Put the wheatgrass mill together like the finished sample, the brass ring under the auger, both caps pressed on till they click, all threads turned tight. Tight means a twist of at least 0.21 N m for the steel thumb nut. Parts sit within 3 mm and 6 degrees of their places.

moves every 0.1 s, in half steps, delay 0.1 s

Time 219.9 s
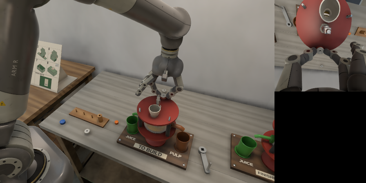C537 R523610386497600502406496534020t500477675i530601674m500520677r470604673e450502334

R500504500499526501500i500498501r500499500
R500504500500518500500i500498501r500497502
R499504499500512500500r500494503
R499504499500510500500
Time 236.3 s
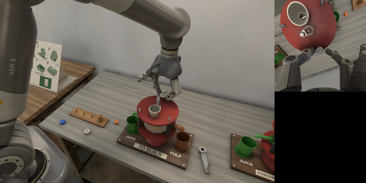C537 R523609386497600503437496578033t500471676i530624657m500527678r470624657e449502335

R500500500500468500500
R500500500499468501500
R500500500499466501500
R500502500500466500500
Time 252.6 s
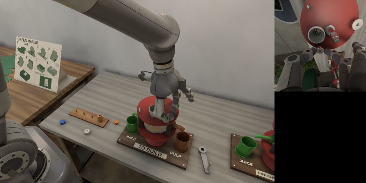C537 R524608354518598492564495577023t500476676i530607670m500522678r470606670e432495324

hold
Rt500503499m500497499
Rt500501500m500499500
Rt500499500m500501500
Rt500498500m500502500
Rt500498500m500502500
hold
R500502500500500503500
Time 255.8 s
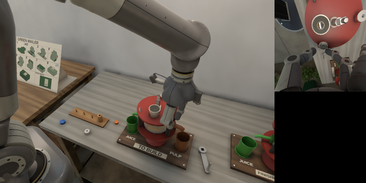C537 R529609349500600501564499576026t500475676i530625656m500524678r470624657e442498328

R483500548m500502500
R461498545
R442502538t500507498
R446502514t500513497
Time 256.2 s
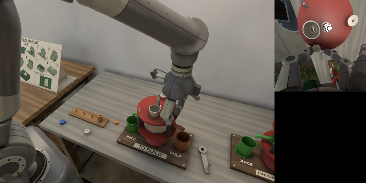C537 R527609356500600500565500576035t500464678i530624657m500523678r470624657e442498330

R467500473
R490498448t500502500
R517500449
R539500457m500497500
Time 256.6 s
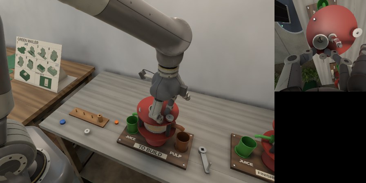C537 R519609354500600501564499576027t500476675i530624657m500526678r470624657e435496325

R555502470m500489498
R551502494t500499500m500484497
R533500530
R510502549m500499500e513510530
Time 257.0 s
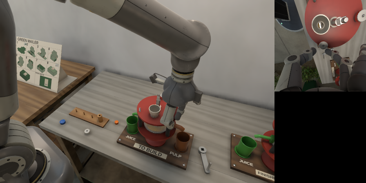C537 R530609350500600501565500576024t500475676i530624657m500522678r470624657e443499329

R483500548
R459500547m500502501
R444502537t500508498m500502500
R449500511t500513497m500501500
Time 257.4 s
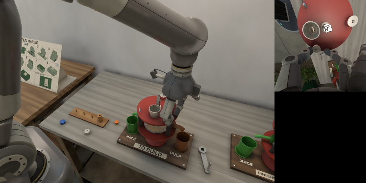C537 R527609356500600500565500576035t500464678i530624657m500522678r470624657e441499331

R467500470t500509498
R489498449t500502500
R515500450
R539500457
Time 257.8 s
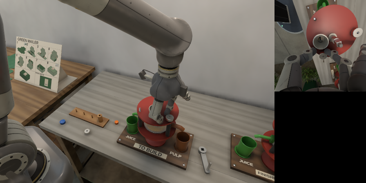C537 R519609353500600501564499577030t500476675i530624657m500529679r470624657e436496325

R555502470m500490498
R552502493t500499500m500484497
R533500530
R510500549m500498500
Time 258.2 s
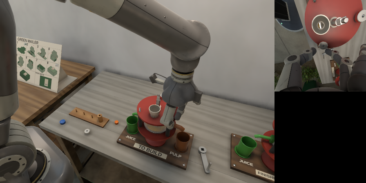C537 R529609349500600501564499576026t500475676i530624657m500524678r470624657e442498329

R483500548m500502500
R461500545
R445500536t500509498
R448500510t500514497
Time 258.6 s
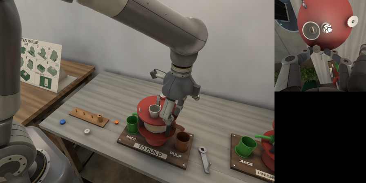C537 R525609358500600500564500576034t500465677i530624657m500523678r470624657e439498330

R467500470
R489498449t500502500
R517500452
R541500459t500498501
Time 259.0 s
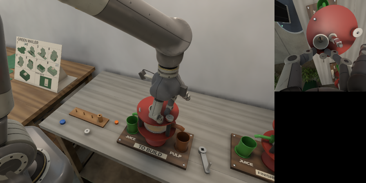C537 R519609353500600501564499577030t500476675i530624657m500529679r470624657e436496325

R555502470m500490498
R551502491m500485497
R533500527
R511502551m500498500
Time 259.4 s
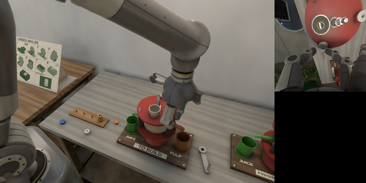C537 R529609349500600501564499576026t500475676i530624657m500524678r470624657e442498328

R485500550m500502501
R461500545
R442502536t500508498
R446500511t500513497
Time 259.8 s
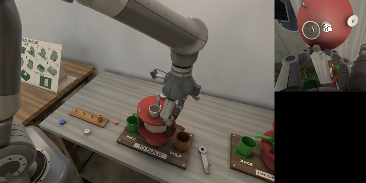C537 R527610356500600500565500576036t500464678i530624657m500523678r470624657e441499331

R467500473
R490498451t500503499
R515500450t500499500
R539500457
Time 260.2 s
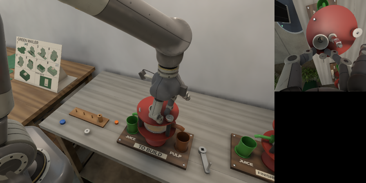C537 R519609354500600501564499577027t500476675i530624657m500526679r470624657e435496326

R555502470m500490497
R552502493m500485496
R534500528m500490497
R510500549m500498500
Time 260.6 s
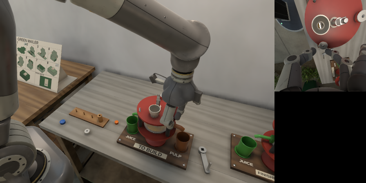C537 R530609350500600501565500576025t500474676i530624657m500523677r470624657e443499330

R483500548m500501501
R461500545m500502501
R444500537t500508499
R446500511t500513497
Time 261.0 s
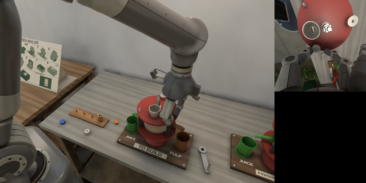C537 R525609358500600500565500576034t500465678i530624657m500522678r470624657e439498330

R467500470t500510498m500501500
R486498452t500503499
R497500469t500499500
R501500487
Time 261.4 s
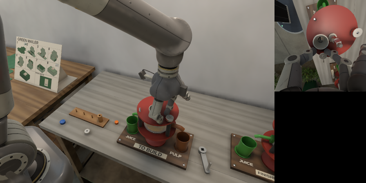C537 R519609354500600501564499577026t500476675i530624657m500525678r470624657e435496325

Rm500495499
Rm500494499
R508502489m500493499
R525502474m500492498
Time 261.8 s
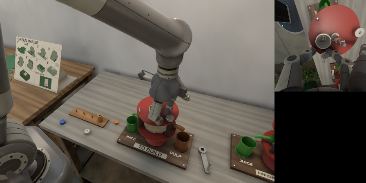C537 R518609353500600501564499577031t500474676i530624657m500528679r470624657e435496325

R542502463m500490498
R555502470m500485497
R551502494m500480496
R531500528
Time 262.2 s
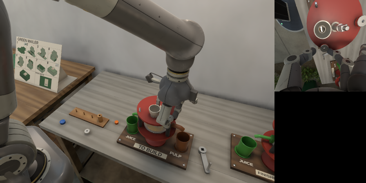C537 R528609349500600501564499577026t500474676i530624657m500523678r470624657e442498328

R511500548m500501500
R483500548m500506501
R459500547
R444502537t500509499
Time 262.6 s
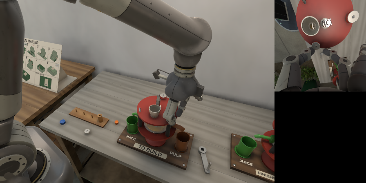C537 R530609354500600500565500576030t500467677i530624657m500520677r470624657e443499331

R449502511t500513498
R469500469t500509498
R490498448t500502499
R515500450
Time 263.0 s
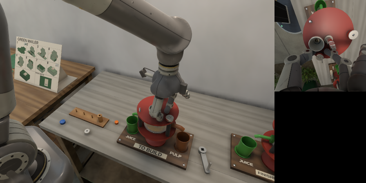C537 R519609356500600500564499577024t500475676i530624657m500523678r470624657e436496327

R539500457
R556502469t500499500m500490498
R552502493m500485497e540518534
R533500530m500490498
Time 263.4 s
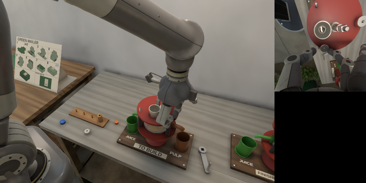C537 R528609348500600501564499576028t500475675i530624657m500526678r470624657e442498329

R510500552m500498500
R483500548m500501500
R461500545m500502501
R444502537t500508499
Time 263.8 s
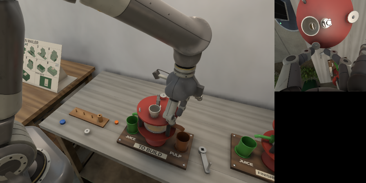C537 R530609354500600500565500576031t500468677i530624657m500522678r470624657e442499332

R448502513t500513498m500501500
R467502470
R489498449t500502500
R515500450
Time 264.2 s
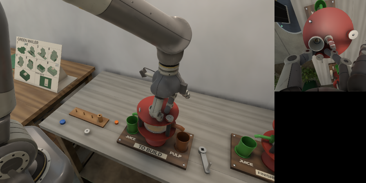C537 R519610356500600500564499576024t500475676i530624657m500523678r470624657e436496327

R539500457
R556502469t500499500m500491498
R552502493m500485497
R533500530m500490498
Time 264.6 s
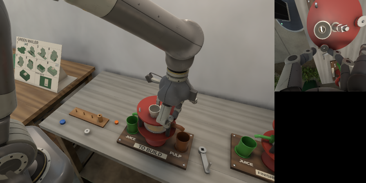C537 R526609349500600501564499577031t500475676i530624657m500530679r470624657e439497328

R510500549m500498500
R483500548m500501501
R461500545
R444502537t500508498m500502500
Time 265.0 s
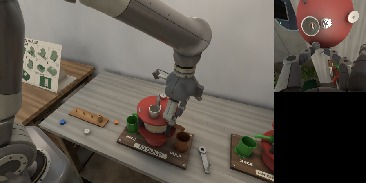C537 R530609354500600500565500576031t500468677i530624657m500522678r470624657e442499332

R448500513t500513497
R469500472
R490500448t500502499
R515500450t500499500
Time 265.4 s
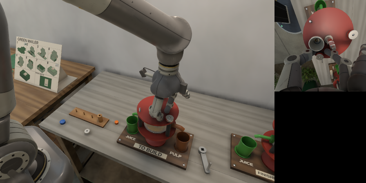C537 R519609355500600501564499576025t500476675i530624657m500524678r470624657e435496326

R539500457
R555502470m500490498
R552502493m500484497
R533500530
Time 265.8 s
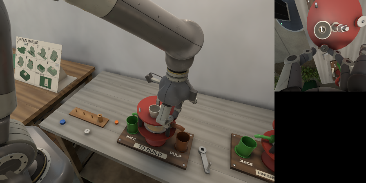C537 R526609349500600501564499577031t500475675i530624657m500530679r470624657e439497328

R510500549m500498500
R483500548m500502500
R461500545
R441502537t500507499
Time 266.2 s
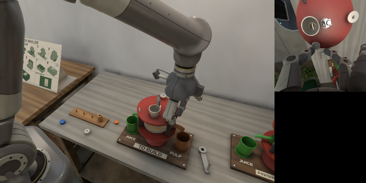C537 R529609355500600500564500576033t500466677i530624657m500522678r470624657e441499331

R442504516t500512498
R466502475t500509498
R491500449t500503499
R517500449t500499500
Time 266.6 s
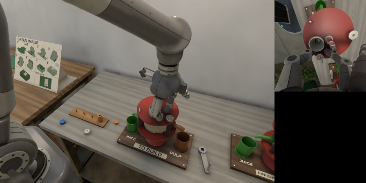C537 R519609357500600500564500577025t500475676i530624657m500523678r470624657e436496327

R539500457m500497500
R556500469m500491499
R554502486499502501500t500497500m500488497
R525502508500488500500m500494498
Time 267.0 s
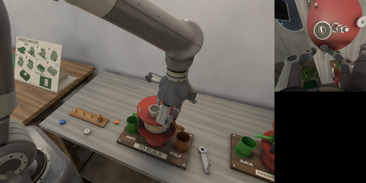C537 R526609349500600501564499577032t500475676i530624657m500530679r470624657e439497328

R500502517501474499500m500500499
R489500511503468497500m500502500
R487498510503468497500
R489500511501468499500
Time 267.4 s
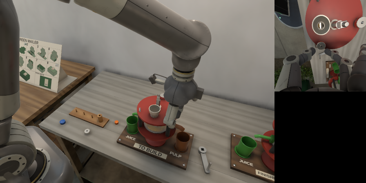C537 R528610351500600502551498586029t500472676i530624657m500525678r470624657e441498329

R489500509501468499500
R489502509503468500500
R489502509503470500500
R493502507501482499500
